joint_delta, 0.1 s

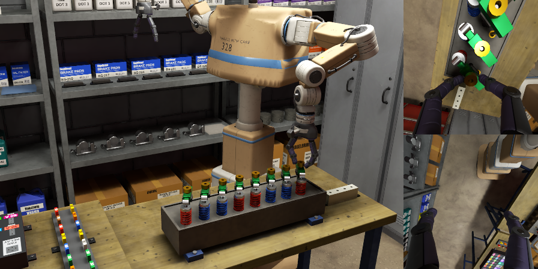R joints -12 146 32 110 -72 53 52, 311 -354 1334, 0 0 -100, 0 100 0, 126, tips 0 -74 146, 0 74 147. L joints 99 70 -123 105 -65 -3 -147, 306 467 995, 0 0 -100, 1 -100 0, 28, tips 0 23 146, 0 -21 146. Torso joints 672. Base. Camera 1452 1135 1582, -66 -66 -35, -71 71 0

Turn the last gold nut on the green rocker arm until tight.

L476505535498487496775502t500500500i500498500 B500500500
